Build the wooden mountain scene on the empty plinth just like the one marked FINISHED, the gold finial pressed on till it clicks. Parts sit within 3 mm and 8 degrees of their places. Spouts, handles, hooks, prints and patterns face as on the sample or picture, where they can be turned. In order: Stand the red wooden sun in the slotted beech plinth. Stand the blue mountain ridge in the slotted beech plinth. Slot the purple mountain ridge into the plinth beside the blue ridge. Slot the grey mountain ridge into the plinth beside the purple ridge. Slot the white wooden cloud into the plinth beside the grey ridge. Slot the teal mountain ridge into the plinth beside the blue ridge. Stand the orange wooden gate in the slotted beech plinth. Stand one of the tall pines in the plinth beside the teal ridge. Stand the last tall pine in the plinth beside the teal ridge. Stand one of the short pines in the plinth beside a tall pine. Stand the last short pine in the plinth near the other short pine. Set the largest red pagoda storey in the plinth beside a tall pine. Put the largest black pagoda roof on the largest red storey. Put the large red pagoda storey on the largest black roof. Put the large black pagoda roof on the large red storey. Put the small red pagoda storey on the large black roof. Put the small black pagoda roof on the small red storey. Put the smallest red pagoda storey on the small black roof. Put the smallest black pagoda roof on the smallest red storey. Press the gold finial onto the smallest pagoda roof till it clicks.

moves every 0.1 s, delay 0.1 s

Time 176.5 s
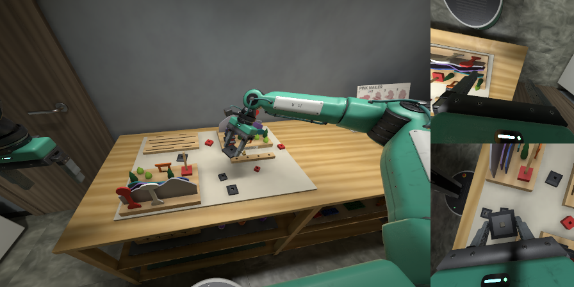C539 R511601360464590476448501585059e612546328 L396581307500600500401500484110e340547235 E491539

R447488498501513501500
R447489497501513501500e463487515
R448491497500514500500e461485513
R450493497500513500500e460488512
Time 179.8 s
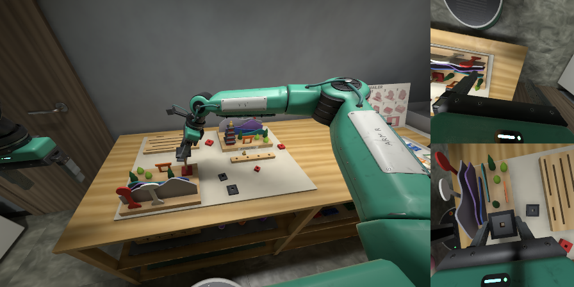C539 R468602358458590492483501599059e579538338 L396581307500600500401500484110e340547235 E491539

hold
hold
hold
R501504499
R501510499
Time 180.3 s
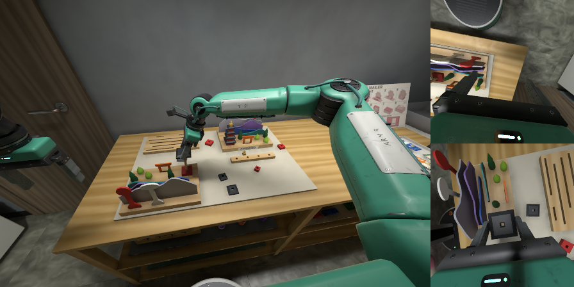C539 R468602359458590492483501599059e579539338 L396581307500600500401500484110e340547235 E491539

R501517499
R501521499
R501523499
R501523499
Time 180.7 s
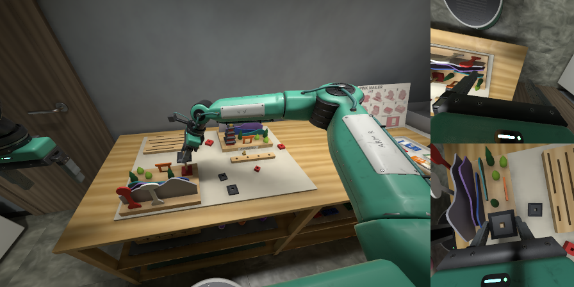C539 R467611358458590492483501599059e579544339 L396581307500600500401500484110e340547235 E491539

R501524499
R501523499
R501522499
R501521499e495510502
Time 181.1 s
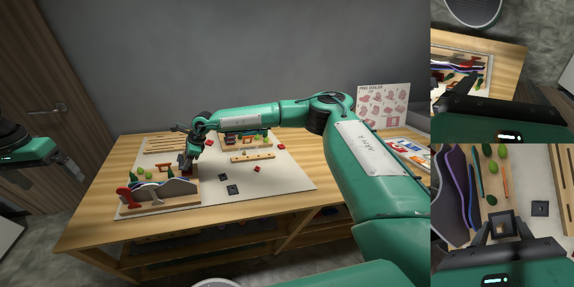C539 R467621358458590492483501599059e578549340 L396581307500600500401500484110e340547235 E491539

R502515499
R501509499
hold
hold
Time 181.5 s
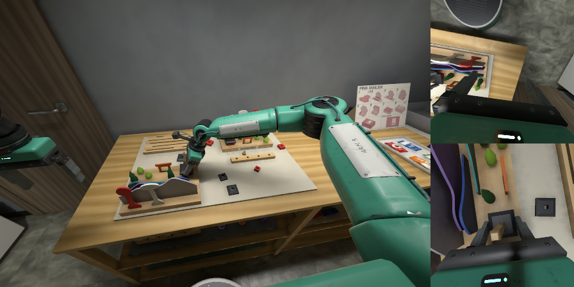C539 R467628358457590492483501599059e577551341 L396581307500600500401500484110e340547235 E491539

R502499499
hold
R501499499501500500510
hold
hold
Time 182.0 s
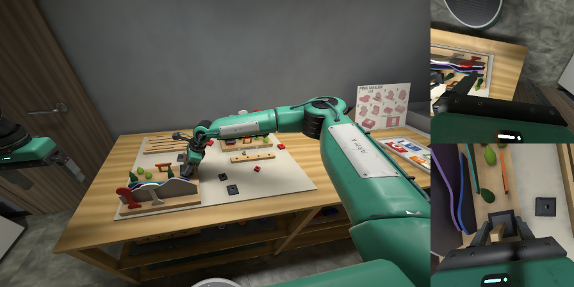C539 R467628358458590493483500599069e577551341 L396581307500600500401500484110e340547235 E491539

hold
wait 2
R501493499
R501487499
R501480500
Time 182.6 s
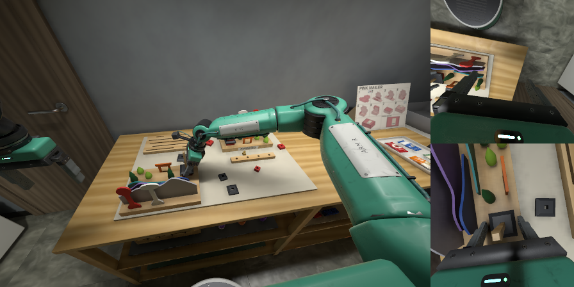C539 R467625358458590492483500599069e577550341 L396581307500600500401500484110e340547235 E491539

R502474500
R501463499
R501455500500501500500
R503450505500506500500e503473494
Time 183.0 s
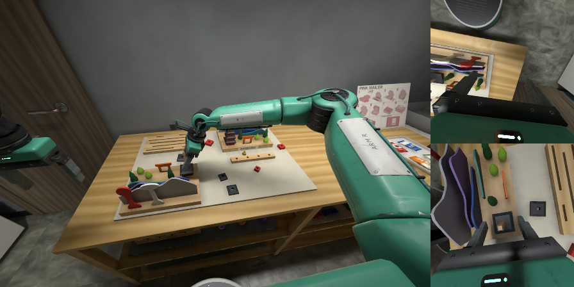C539 R468610359458590493484500599069e579543339 L396581307500600500401500484110e340547235 E491539

R505451511500512500500e503471493
R507461519500519500500e503474493
R510475525500525500500e502478493
R511488528500528500500e500482494
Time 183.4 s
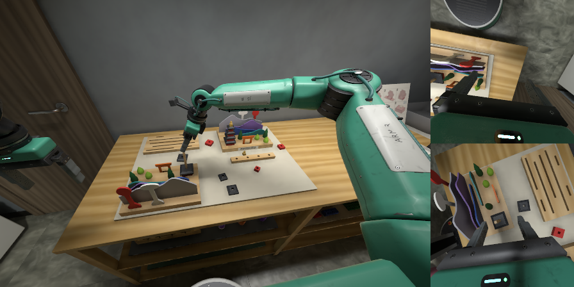C539 R470594367458590504511500599069e581531336 L396581307500600500401500484110e340547235 E491539

R511495529500529500500e497484495
R512501529500529500500
R512505529500529500500
R512508528500529500500
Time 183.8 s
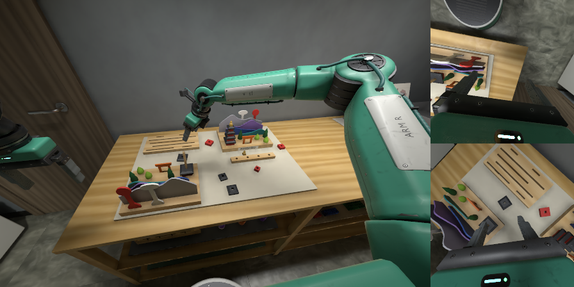C539 R475594380464591521553501585069e579524334 L396581307500600500401500484110e340547235 E491539

R512511527501529500500
R513513527501529500500
R513515527500529500500
R514517527500529500500e477499502
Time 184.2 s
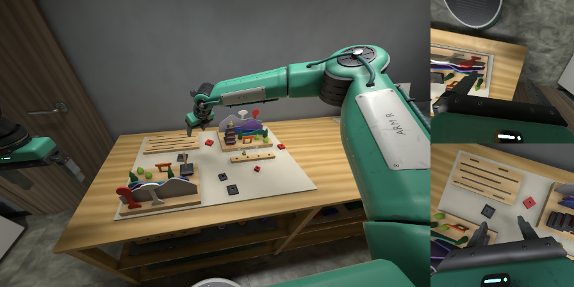C539 R480600392477591535584501554069e572522334 L396581307500600500401500484110e340547235 E491539

R514519527501529500500
R513519527501529500500
R513522526500529500500
R514523525500529500500e477526510
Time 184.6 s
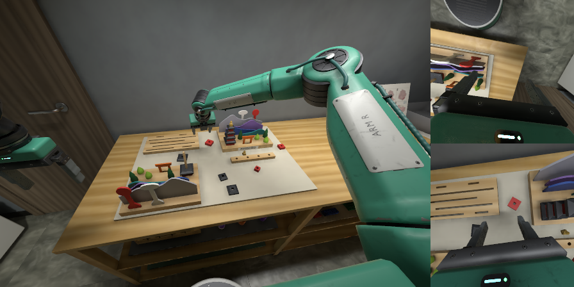C539 R485610405494591541599500513069e562525336 L396581307500600500401500484110e340547235 E491539

R514525524500529500500e479530509
R513527523501527500500e475531508
R511527521501525500500e476534507
R510525517501521500500e481535506
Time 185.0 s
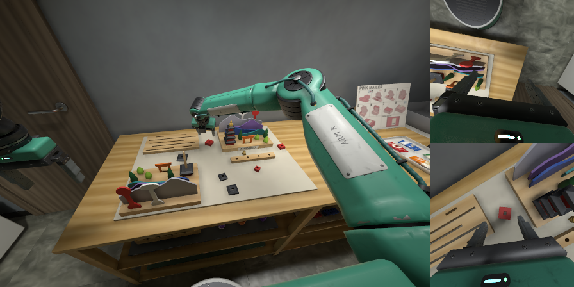C539 R491622415512591540596500472069e553538339 L396581307500600500401500484110e340547235 E491539

R508522513500516500500e483532504
R505516507500509500500
R503510503501504500500
R502504500
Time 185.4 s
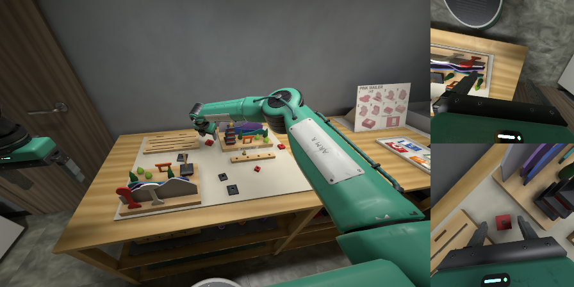C539 R493630419519591538590500456069e548547340 L396581307500600500401500484110e340547235 E491539

hold
hold
hold
R501504499499500500485
R501510499
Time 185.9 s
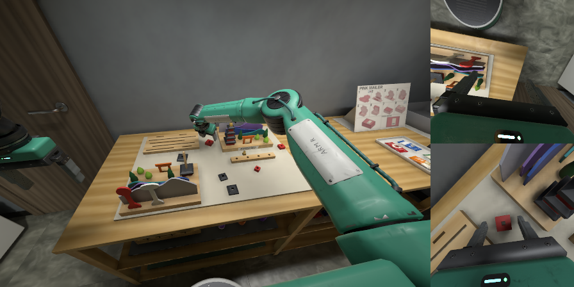C539 R493630419519591538590500456069e548547340 L396581307500600500401500484110e340547235 E491539

R501515499
R501517499
R501513499
R501508499
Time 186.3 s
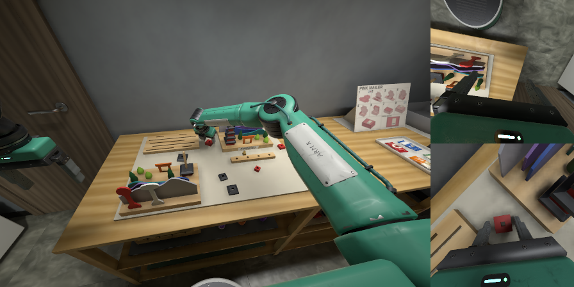C539 R493637419519591537590499456054e547552341 L396581307500600500401500484110e340547235 E491539

R501503499
hold
hold
R501499499500500500473
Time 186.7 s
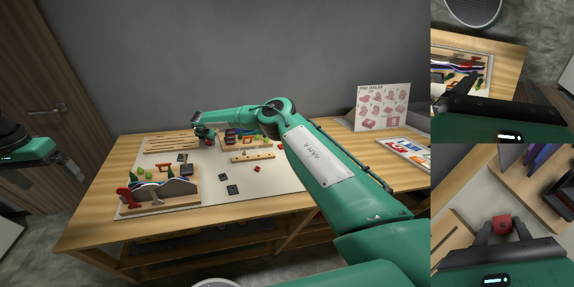C539 R493639419519591537590499456054e546552341 L396581307500600500401500484110e340547235 E491539

hold
hold
hold
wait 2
R501493498500499501500
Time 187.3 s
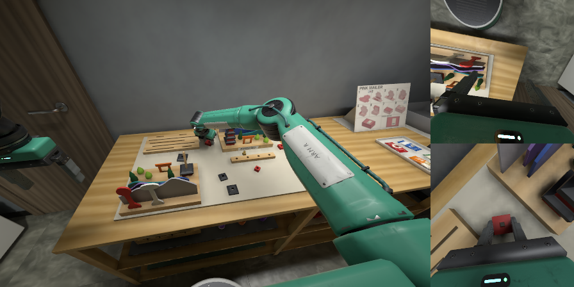C539 R493639419519591537590499456039e546553341 L396581307500600500401500484110e340547235 E491539

R500486496500497501500
R498475491501491500500
R494468484500483500500
R491465479500477500500
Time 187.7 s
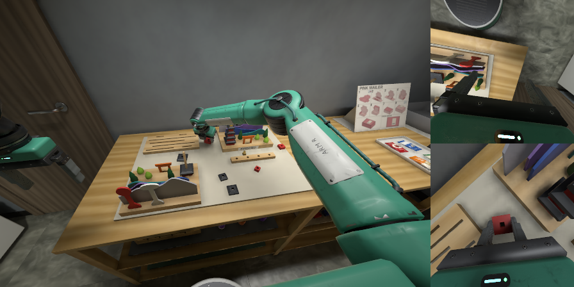C539 R491629416513591540595500469039e553544340 L396581307500600500401500484110e340547235 E491539

R490468476500474500500
R489472475499473500500
R488474474499472500500
R489477473500472501500e522486496
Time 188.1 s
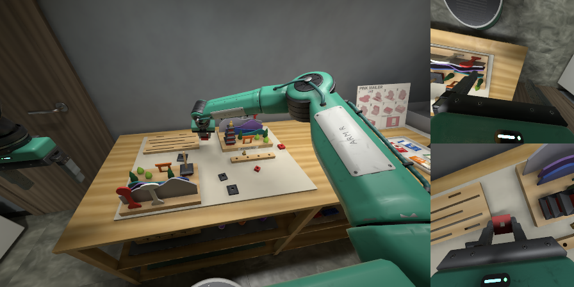C539 R486617405496591541599500510039e564534339 L396581307500600500401500484110e340547235 E491539

R489478473500472501500e521489496
R489479473499472500500e519495497
R489481473499472500500e518497497
R489482472500472500500
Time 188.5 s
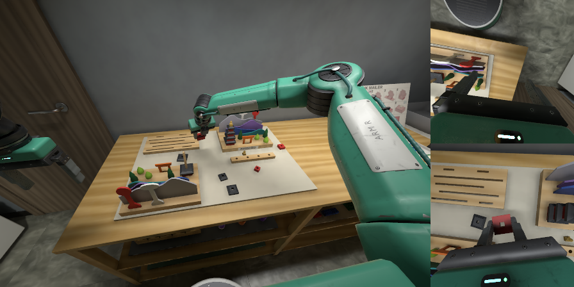C539 R480608393479591536586500551039e573530337 L396581307500600500401500484110e340547235 E491539

R490482471500472500500
R490483471500472501500
R490485472499472501500
R490486472499472500500
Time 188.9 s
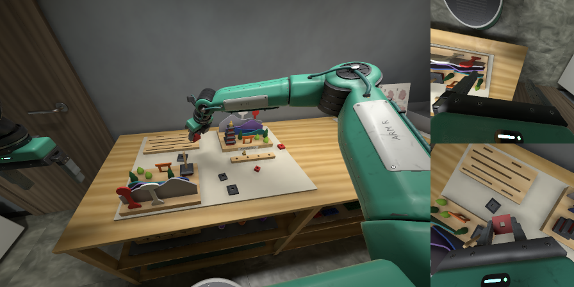C539 R476600381465591524558501582039e580531336 L396581307500600500401500484110e340547235 E491539

R490487471500472500500
R491488471500472500500
R492490471500472500500
R492493472500473500500
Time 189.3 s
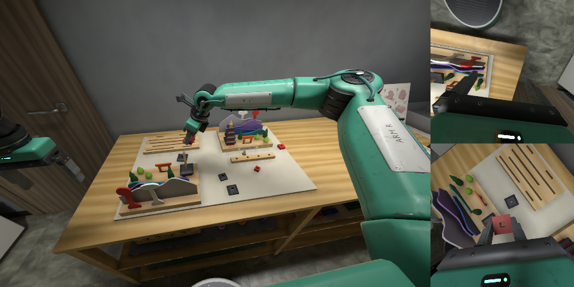C539 R471596369458591507519501598039e582534337 L396581307500600500401500484110e340547235 E491539

R493496474500476500500
R494501478500480501500e495508503
R496505483500485501500e495508503
R498507490500490500500
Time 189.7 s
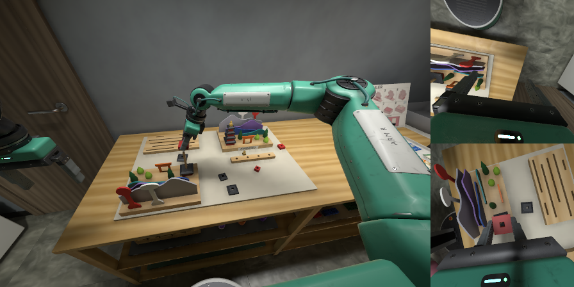C539 R468596360458590495488500599039e581538338 L396581307500600500401500484110e340547235 E491539

R500507495
R501504498500499500500
hold
hold
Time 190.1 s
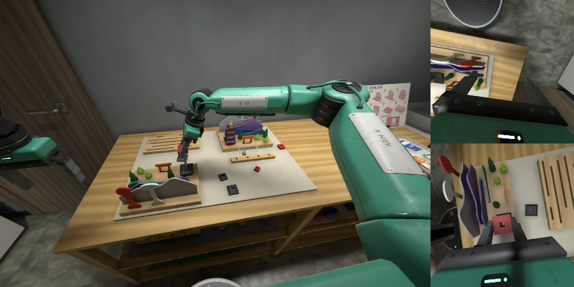C539 R468598358458590493484501599039e580540339 L396581307500600500401500484110e340547235 E491539

hold
R501500500
R501501500
R501503500
R501503499
R502503499
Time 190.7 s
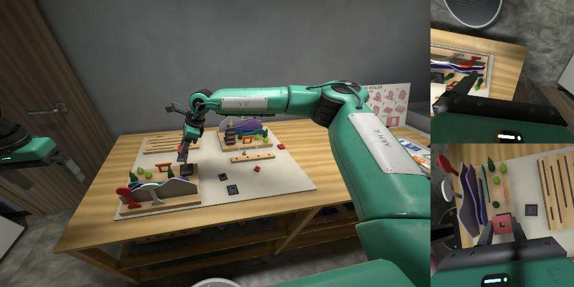C539 R468599359458590493484501599039e580540339 L396581307500600500401500484110e340547235 E491539

R502502499
R501502499
R501503499
R501503499
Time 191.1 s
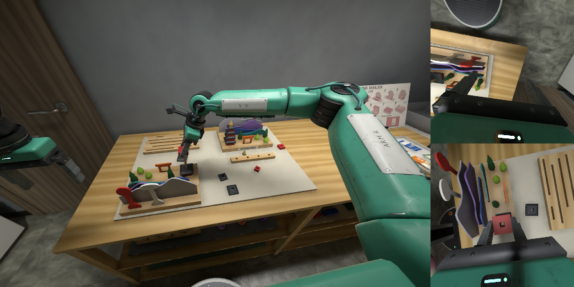C539 R468601359458590493484501599039e580541339 L396581307500600500401500484110e340547235 E491539

R501502499
R501501499
hold
hold
